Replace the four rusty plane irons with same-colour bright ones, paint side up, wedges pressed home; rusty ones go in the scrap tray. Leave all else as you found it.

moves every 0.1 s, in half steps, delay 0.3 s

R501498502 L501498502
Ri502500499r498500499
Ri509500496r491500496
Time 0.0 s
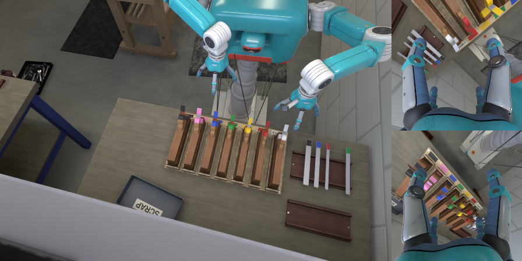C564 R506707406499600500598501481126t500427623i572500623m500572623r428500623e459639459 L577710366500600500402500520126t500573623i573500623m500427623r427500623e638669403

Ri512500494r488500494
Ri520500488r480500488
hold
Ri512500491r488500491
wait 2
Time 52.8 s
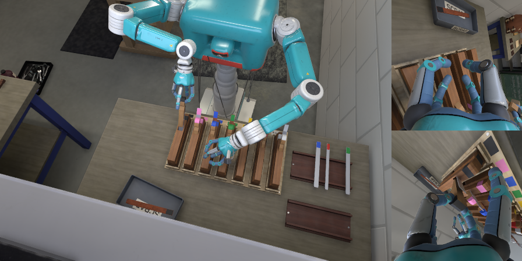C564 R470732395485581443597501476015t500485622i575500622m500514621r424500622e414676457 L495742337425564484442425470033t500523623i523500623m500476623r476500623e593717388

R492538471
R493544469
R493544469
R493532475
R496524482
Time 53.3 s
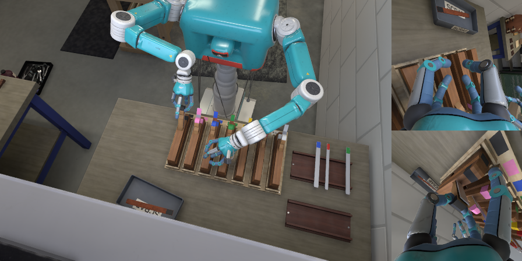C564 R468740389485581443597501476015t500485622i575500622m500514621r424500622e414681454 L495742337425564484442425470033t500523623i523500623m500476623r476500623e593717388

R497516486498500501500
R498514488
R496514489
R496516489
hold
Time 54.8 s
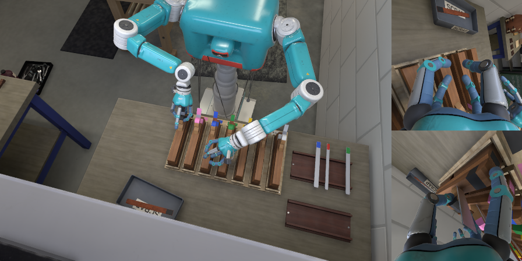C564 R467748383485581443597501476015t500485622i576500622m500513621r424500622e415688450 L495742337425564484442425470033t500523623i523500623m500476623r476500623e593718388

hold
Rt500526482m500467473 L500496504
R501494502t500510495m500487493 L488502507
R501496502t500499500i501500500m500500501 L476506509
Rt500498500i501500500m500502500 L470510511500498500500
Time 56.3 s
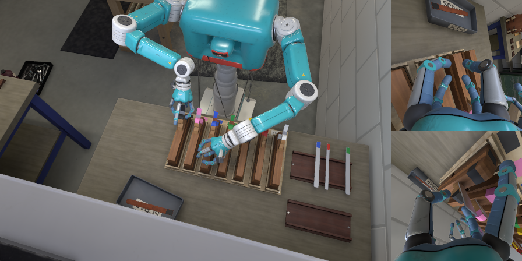C564 R468742385486582444597500476034t500476623i590500613m500523623r410500614e415684452 L488745339425564483442425469033t500523623i523500623m500476623r476500623e588718388

R587492481
R596498477
R594498478e589502465
R582498480e582500474
R573498484498500501500
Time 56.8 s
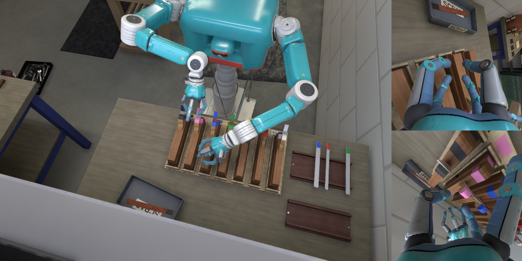C564 R484736384487583446597499475035t500476623i596500608m500524623r404500609e425680447 L489745338425564483442425469033t500523623i523500623m500476623r476500623e589718388

R553498489
R531498493
R514496497500500500500
hold
hold
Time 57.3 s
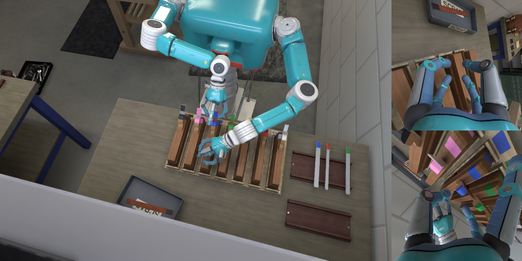C564 R503736379486583446597500475035t500476623i596500608m500524623r404500609e446681441 L489745339425564483442425469033t500523623i523500623m500476623r476500623e589718388

R499498503
hold
hold
R499506498 L496506500
R496514495 L491518499
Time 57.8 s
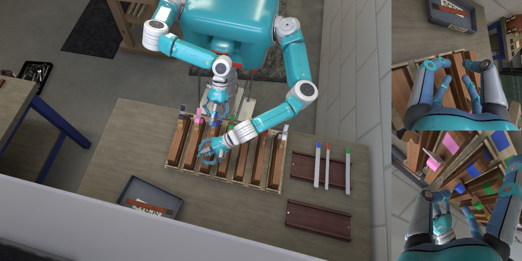C564 R504736379486583446597500475035t500476623i596500608m500524623r404500609e447682440 L489745339425564483442425469033t500523623i523500623m500476623r476500623e589718388

R495524491 L490528495498502501500
R494530489497500499500 L490530495
R496532489 L493528498
R498530488 L498524501
R498524488 L501524502
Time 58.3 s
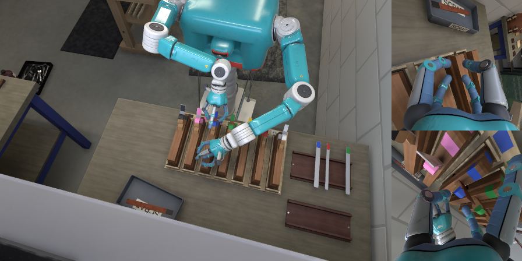C564 R503741377486583445597499475035t500476623i596500608m500524623r404500609e447685439 L487750337425564484442424470033t500523623i523500623m500476623r476500623e586722388

R497518491 L499526503
R498510494 L498524501m500492503
R499502498 Lm500487504
Lm500484505
Lm500481506
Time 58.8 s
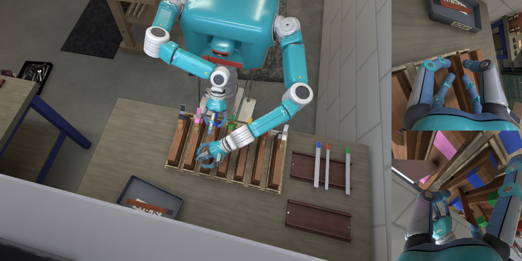C564 R502748374486582445597499475035t500476623i596500608m500524623r404500609e447689438 L487754338425564483442424470022t500523623i523500623m500488619r476500623e586723389

Lm500479506
Lm500477506
R499498496 Lm500475506
R498498494 Lm500473506
R499500496 Lm500472506
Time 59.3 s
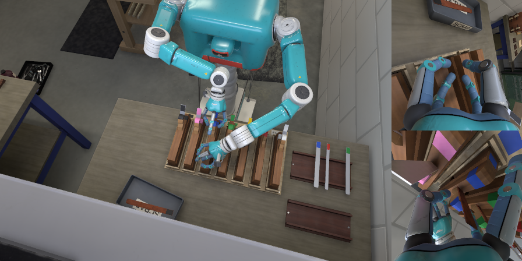C564 R502748374486582445597499475035t500476623i596500608m500524623r404500609e447689438 L487753338425564483442424470023t500523623i523500623m500487620r476500623e585723389

Lm500471505
Lm500470505
Lm500469505
Rt500508500m500493500 Lm500468504
Rt500512500m500489500 Lm500468504
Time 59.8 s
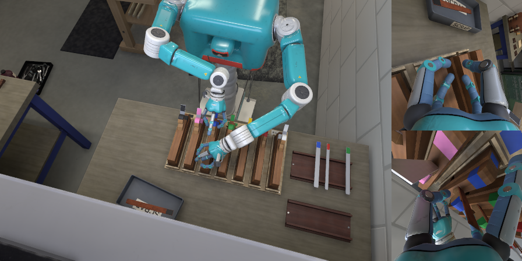C564 R502748374486582445597499475035t500476623i596500608m500524623r404500609e447690438 L486753337425564483442424471026t500523623i523500623m500484621r476500623e585723389

Rt500512500m500489500 Lm500467504
Rt500503498m500494498 Lm500467503
Rt500513492i497500503m500480488r502500502 L503524501m500466503
Rt500523482i495500504m500466472r504500503 Lm500465503
Rt500529475i495500504m500459459r506500505
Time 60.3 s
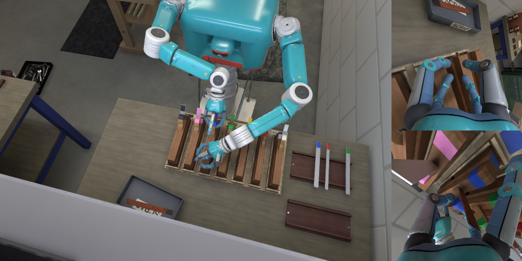C564 R502748374487582445597499475016t500487623i596500608m500516624r404500609e447690438 L486753337425564483442424471028t500523623i523500623m500481622r476500623e585723389

Rt500527477i495500504m500460461r506500504 Lm500465502
Ri495500504r505500504 Lm500465502
Ri495500504r505500504 L503526503
R501492504i494500504r506500504 Lm500465502
R503486508i494500504
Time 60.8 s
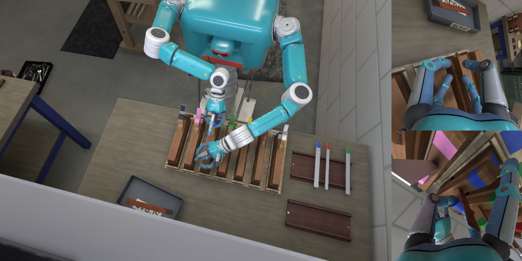C564 R502748374487582445597499475011t500490620i591500613m500514621r410500614e447690438 L486752337425564483442424471030t500523623i523500623m500479623r476500623e585723388

R503480514 Lm500465501
R504480516t500526478i495500503r504500502 Lm500464501
R504476518r505500503 L503524503
R505474519 L505516502
R507466525i498500501r504500502e499474509 L505504502
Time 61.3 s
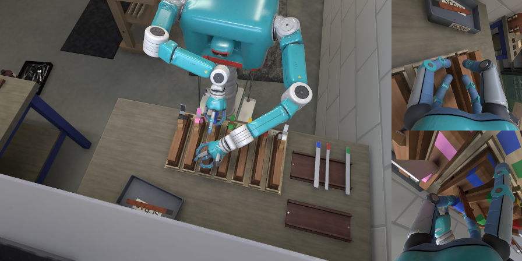C564 R503745376487582445597499475011t500490620i583500618m500514621r417500618e447688438 L486752337425563483442424471032t500523623i523500623m500478623r476500623e585723389

R512454538e499464513 L506488504
R512436545e498456518 L507476508499498498500m500471500
R511424543i498500501r501500500e499454520 L507470512498496494500m500479500
R505410530e498452522 L508460523494494489500m500489500
R494400517i498500501m500460461r502500501e494452525 L513446536488490485500m500503501
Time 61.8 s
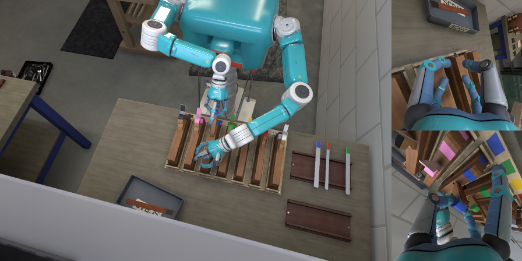C564 R505734384487582445597499475011t500490620i580500620m500514621r423500621e446680442 L486749338425564483442424470051t500523623i523500623m500459625r476500623e585720388

R469410514 L517436551486486480500m500523499
R434438518 L519438563485484476500m500526498
R403464521502500499500 L521442573481482473500m500522498
R392484525 L525452585481482473500m500512498
R395490526 L529464591484482474500
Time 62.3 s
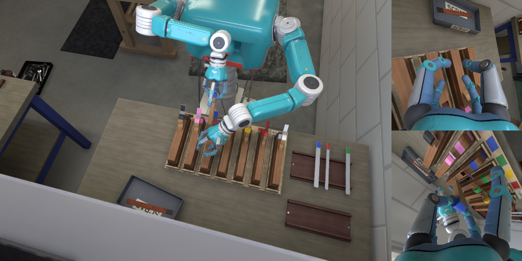C564 R501713389486582445597499475011t500490620i578500621m500514621r424500622e443670447 L490737346436572471434430471050t500523623i523500623m500460626r476500623e590709388

R393492527e407504554 L533476596485484476500
R392492525e411506560 L530486600485484478500
R392494525e417510565 L531492602487484477500
R393492527 L530506593487486477500
R393492527 L524524576488486479500
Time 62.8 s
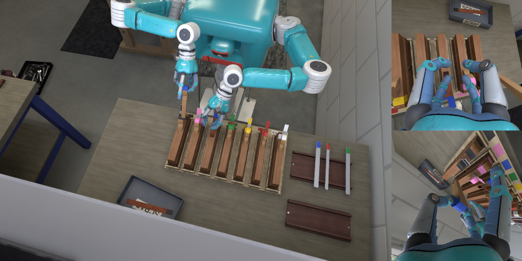C564 R472710395487583445597499475011t500490620i578500621m500514621r425500622e418669458 L498728369460577450424442471034t500523623i523500623m500476623r476500623e592692391

R398492525 L514534550489488483500e453488505
R404492523 L506532523493492488500
R421492518 L503520508
R449494512 L501508504499500498500
R473496508
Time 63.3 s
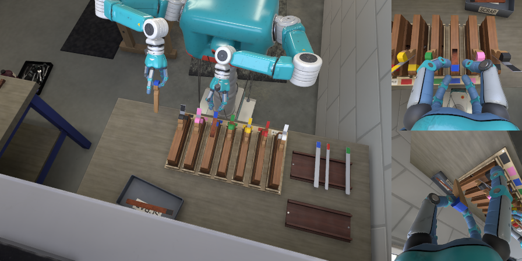C564 R443708402486583445597499475011t500490620i578500621m500514621r425500622e398673477 L504733388481576437418453467034t500523623i523500623m500476623r476500623e582684393

hold
hold
hold
hold
hold
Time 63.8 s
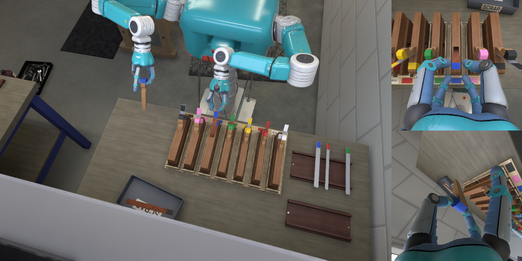C564 R433708404486583445597499475011t500490620i578500621m500514621r425500622e392676486 L505735388483575437418454467034t500523623i523500623m500476623r476500623e580685393

hold
R501496504
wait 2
Rt500526479i499500500m500460460
hold
L502504499t500495500i495500500m500505500r506500500
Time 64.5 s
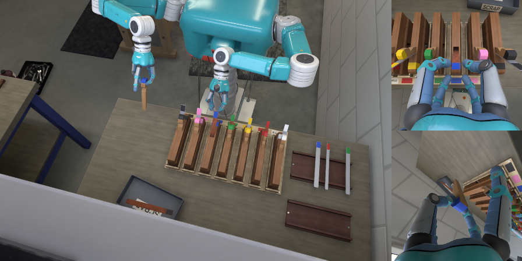C564 R433708404486583445597500475011t500490620i578500621m500514621r425500622e392676486 L505735388483576437418454467034t500523623i523500623m500476623r476500623e580685393

Ri498500501 L504514499499498498500
L502524495501498497500t500495500i495500500m500505500r506500500
L499532485t500495500i494500500m500505500r506500500
L497530480t500495500i495500500m500505500r506500500
L498524482t500495500i494500500m500505500r506500500
L496512489t500495500i494500500m500506500r506500500
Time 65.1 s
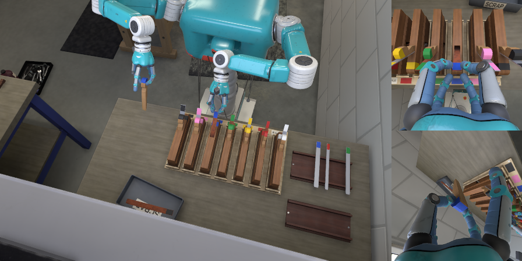C564 R433708404486583445597500475011t500490620i575500622m500514621r425500622e392676486 L505740386484576437417455466023t500517623i518500623m500481623r483500624e579688392

L499504496t500495500i494500500m500506500r506500500
Lt500495500i494500500m500506500r506500500
Lt500500499m500506499r507500499
Lt500501499i499500499m500506499r507500499
Lm500506500r502500499
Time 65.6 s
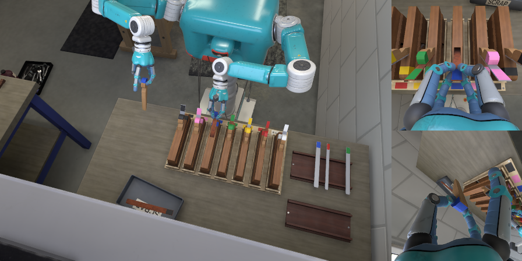C564 R433708404486583445597500475011t500490620i575500622m500514621r425500622e392676486 L504744383484576437417455466008t500511624i511500624m500489624r491500624e579690391

Lm500506500
Lt500487493i478500487m500519487r521500486
L502492506t500475482i463500469m500534467r537500467
L503484514t500469473i457500452m500540449r543500449
L504472522t500476481i463500463m500537460r539500459
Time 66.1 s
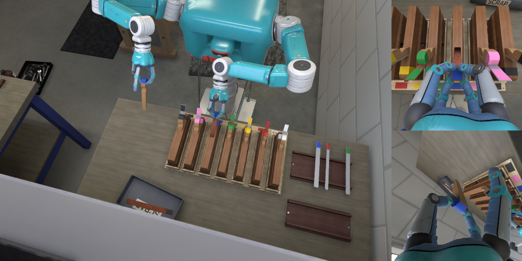C564 R433708404486583446597500475011t500490620i575500622m500514621r425500622e392676486 L504744383484576437417455466003t500510622i510500623m500494624r493500624e579690391

L507464530t500481486i467500471m500532469r535500467
L508452540i467500472
L512440549t500479483i464500466m500535463r538500461
L514432555t500476480i462500461m500538457r540500455
L514430556t500474477i460500455m500540451r542500449e499448522
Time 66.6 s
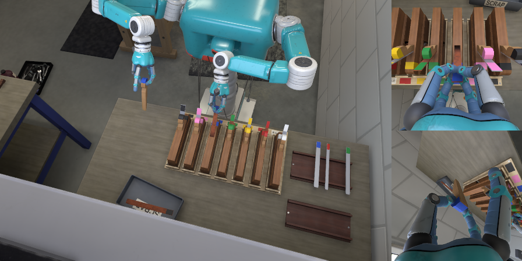C564 R433708404486583446597500475011t500490620i575500622m500514621r425500622e392676486 L505738388484576437417455466000t500507620i507500622m500494623r494500623e579688392

L510426545498500501500m500539452
L506416528492500503500
L501412504489500504500e514438533
L497414486484500504500e519438535
L496428482486500503500
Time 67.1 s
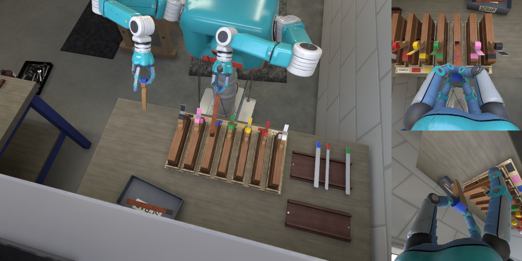C564 R433708404486583446597500475011t500490620i575500622m500514621r425500622e392676486 L508720401484575436418454467000t500506620i507500622m500494623r495500623e579675397

L495452487491500503500
L497472492494500502500t500475478i460499455r542499448
L501488497
hold
Rt500526480m500460459 Li460499455m500539451r542499447
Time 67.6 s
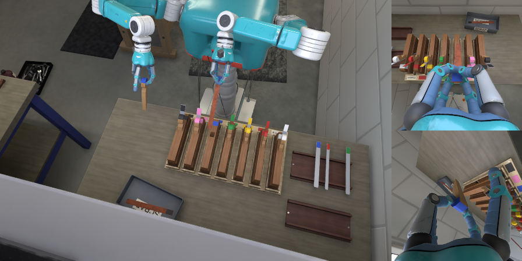C564 R433708404486583446597500475011t500490620i575500622m500514621r425500622e392676486 L507703397482568429419448472000t500506620i507500622m500494623r495500623e582664403

Lt500475479i460499456r542499447
hold
B501500499
Li460499456r542499447 B508500495
Li460499456r542499447 B521500486
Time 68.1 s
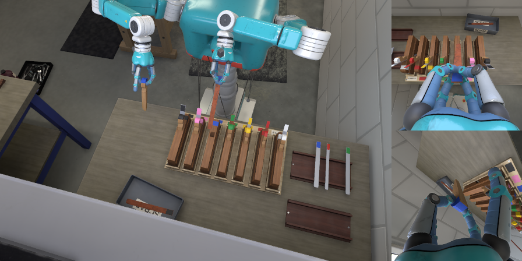C564 R433708404486583445597500475011t500489620i575500622m500514621r425500622e392676486 L507702397482567428419448472000t500506620i507500622m500494623r495500623e583664404

Li460498456r542499446 B536499475
L493500492i460498456r542499446 B547499466
R495500498 Li460498457r542499446 B554498462
Li460498457r542499446 B556497462
Lt500476480i460498457r542499446 B555496468
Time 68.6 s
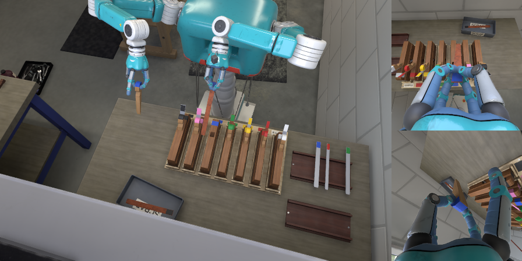C564 R423708396483583446595500469011t500489621i575500622m500513621r425500622e386676480 L496702385478567429418448477000t500506620i507500622m500494623r495500623e572664387

R499500498 Li460498457r542499446 B548495477
Li460498456r542499445 B537495487
R507494506 Li460498456m500540450r542499445 B522494502
L508494510i460498457r542499445
Li460498457r542499445
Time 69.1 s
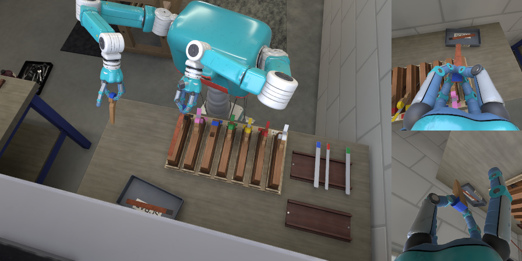C564 R399708387475583450589500455011t500489621i575500622m500513621r425500622e376676476 L470702364467568434415449489000t500506620i507500622m500494623r495500623e546664356

Li460498457r542499445
Li460498457r542499445
Lt500476481i460498457r542499444
Li460498457r542499444
Li460498457r542498444
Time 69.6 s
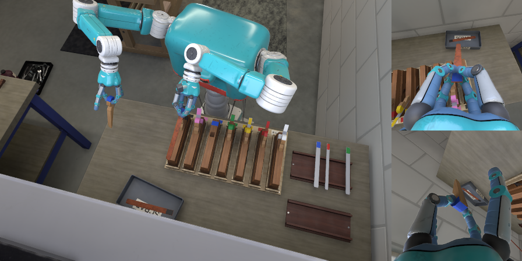C564 R401707384476583449590500457011t500489621i575500622m500513621r425500622e375676471 L472702363469567433415448487000t500506620i507500622m500494623r495500623e547664356

Li460498457r542498444
Li460498457m500540449r542498443
Li460498457r542498443
L497498499t500477481i460498457r542498443 B500500500
L491502493503500501500i460497457r542498443
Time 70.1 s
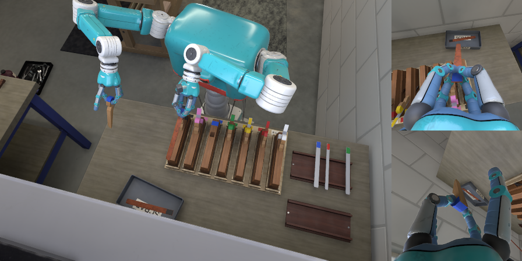C564 R401708384476583449591500457011t500489621i575500622m500513621r425500622e375676471 L472702363469567433415448487000t500507621i507500622m500494623r495500623e547664356

L478508480507502502500i460497457r542498443
L460516461511502502500t500477482i460497457r542498443
L445522448514502503500i460497458r542498443
L435526441517504505500i460497457r542498442
L430528436518504504500i460497458r542498442
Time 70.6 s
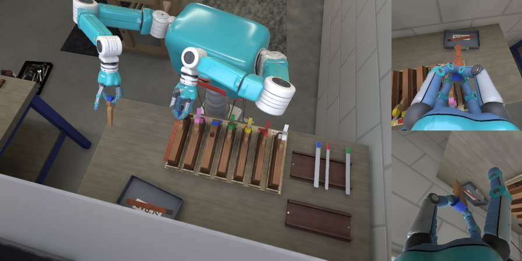C564 R401707384476583449591500457011t500489621i575500622m500513621r425500622e375676471 L469704360468570436416448486000t500507620i507500622m500494623r495500623e547665355

L429528435518504504500i460497458r542498442
L429528435518504504500i460497458r542498442
L431528434517504505500i460497458r542498442
L431528434517504506500i461497457r542498441
L429528435519504506500i461497457r542498441
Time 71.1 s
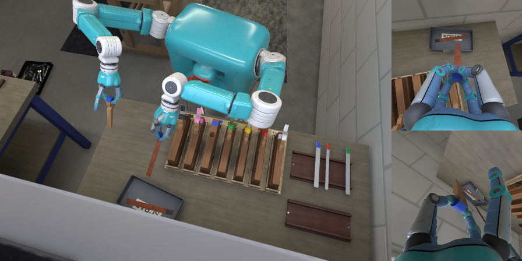C564 R401708384476583449590500457011t500489621i575500622m500513621r425500622e375676471 L450712343465579450416449479000t500507621i507500623m500494623r495500623e540676350

L430528436518504504500i461497457r542498441
L436524443517504505500t500478483i461497457m500540448r542498441
L447518454513504506500i461497457r542498441
L463512469508502504500i461497457r542498441
L479506482505502502500i461497458r542498441
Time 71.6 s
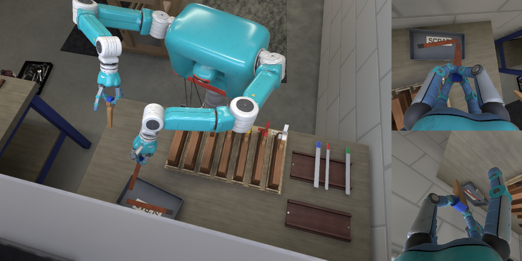C564 R401708384476583449590500457011t500489621i575500622m500513621r425500622e375676471 L431721325461585466417451473000t500507621i507500623m500494623r495500623e525688352

L491498493i461497458r542498441
Li461497458r542498441
Lt500478484i461497458r542498441
Li461497458r542498441
L501500502i461497458r542498440
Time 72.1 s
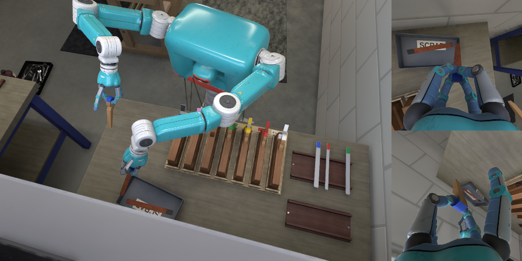C564 R401708384476583449591500457011t500489621i575500622m500513621r425500622e375676471 L423724319459587472417452472000t500507621i507500623m500494623r495500623e511693360

L501512502i461497458r542498440
L503528501i461497458r542498440
L503542501i461497458r542498440
L504552499i461497458r542498440
L516554492i461497458r542498440
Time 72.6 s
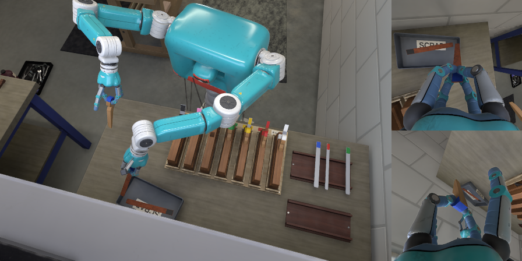C564 R401708384476583449591500457011t500489621i575500622m500513621r425500622e375676471 L423727319459587472417451471000t500507621i507500623m500494623r495500623e512694360

L532550482500498500500t500479484i461496458r542498440
L547544470i461496459r542498440
L555540465i461496458r542498439
L558542461i461496458r542498439
L556546462i461496458r542498440
